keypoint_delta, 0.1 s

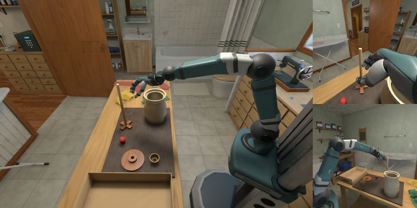R -128 449 662, -60 75 -29, -51 -8 85, 36, tips 15 22 124, 21 72 125, 4 72 125. Camera 799, -1 62 78, 100 1 0

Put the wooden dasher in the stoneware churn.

R479533539492494496495497509t500500500i500500500m500500500
